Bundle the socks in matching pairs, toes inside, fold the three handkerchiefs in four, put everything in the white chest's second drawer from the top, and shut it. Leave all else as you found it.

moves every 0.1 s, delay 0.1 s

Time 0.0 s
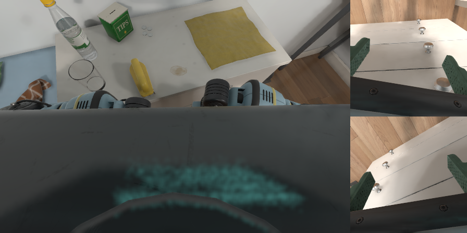C571 R531640297500600500400500500110e604590274 L475636281500600500400500499110e398587278 E499571

hold
E500490
E501466
E502432
E503399
E503378
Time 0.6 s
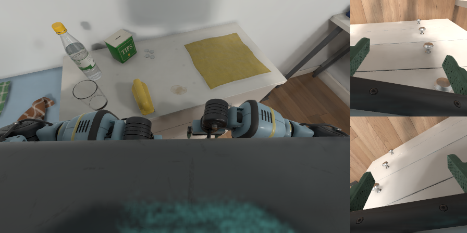C561 R531643293500600500400500500110e604592271 L476638278500600500400500499110e399589275 E499561

E503374
E503387
E502416
hold
hold
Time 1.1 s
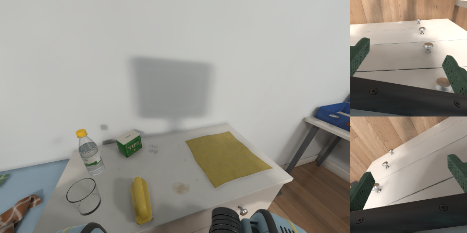C528 R532655286500600500400500501110e605604262 L476650271500600500400500500110e399601269 E500528

hold
hold
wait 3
E505501
E524504
E555510
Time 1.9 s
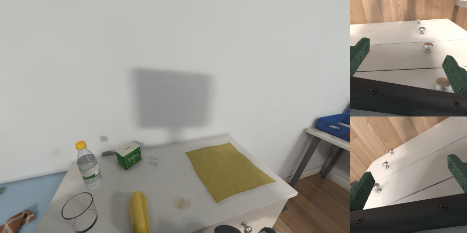C525 R532656285500600500400500502110e605605262 L476651271500600500400500501110e399602269 E500525

E589516
E618521
E634524
E636525
E622522
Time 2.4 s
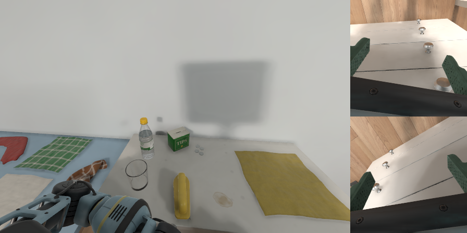C530 R555654265500600500411500546110e610603212 L499649277500600500411500545110e429600310 E527530

E595517
E560511
hold
hold
hold
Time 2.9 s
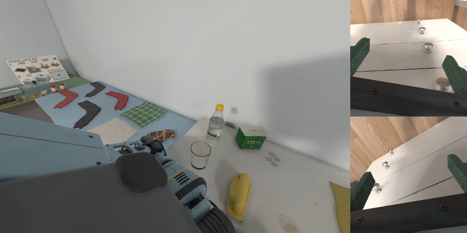C535 R567652236500600500443500582110e590601163 L522647273500600500442500581110e476598334 E554535

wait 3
E501499
E516493
E544482
E573471
E589465
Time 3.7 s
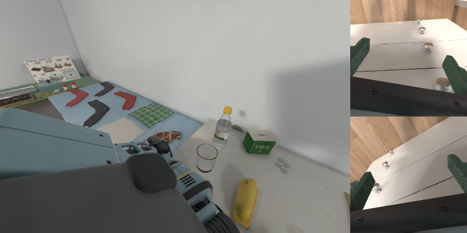C534 R567652231500600500449500586110e585602156 L526648271500600500448500585110e484599336 E559534

E582467
E555478
hold
hold
hold
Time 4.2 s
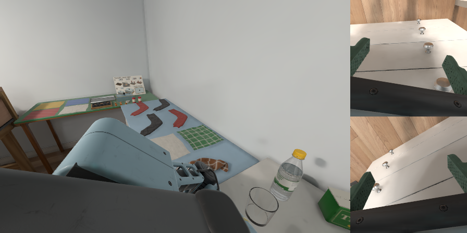C525 R564656206500600500483500599110e554605130 L539651258500600500482500598110e523602333 E579525

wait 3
E498500
E490500
E473501
E450502
E425503
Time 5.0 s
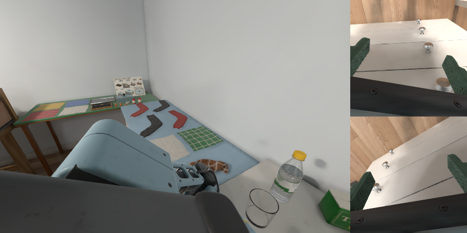C525 R565656207500600500480500598110e557605131 L539651259500600500479500598110e521602334 E578525

E401503
E379504
E360504
E343505
E331506
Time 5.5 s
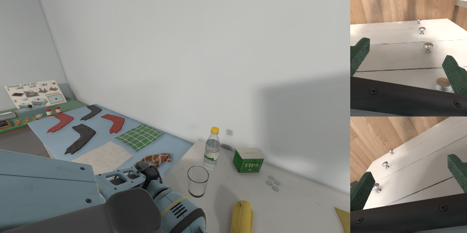C526 R565655243500600500433500574110e597605173 L517651274500600500433500574110e463602329 E547526

E323506
E318506
E318506
E323506
E332505
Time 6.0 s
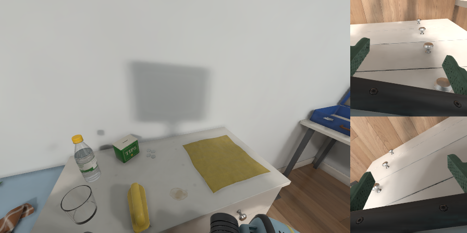C528 R525655289500600500401500489110e600604275 L471650268500600500401500488110e395601257 E493528

E344505
E360505
E379504
E401503
E426502
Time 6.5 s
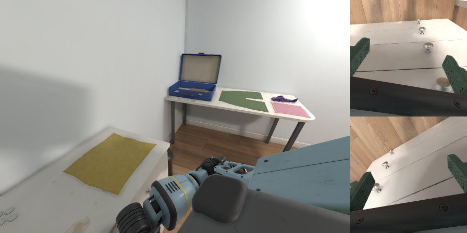C530 R471654287500600500440500420110e532603333 L450649233500600500441500419110e407600170 E446530

E452502
hold
hold
hold
hold
